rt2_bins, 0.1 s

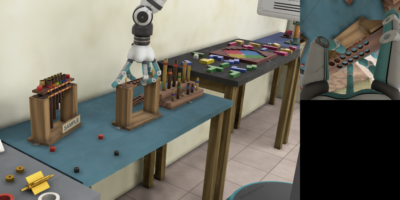R 466 456 769, 1 -1 -100, -98 -22 -1, 45, tips 0 -31 133, 106 -34 135, 19 25 133, -18 25 133, -106 -34 135. Base. Camera -645 1362 1223, 71 -61 -34, -64 -77 5

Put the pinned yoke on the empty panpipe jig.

0 129 128 129 128 128 128 185 128 127 129 130 127 127 128 128 128 128 128 128 128 128 128 128 128 128
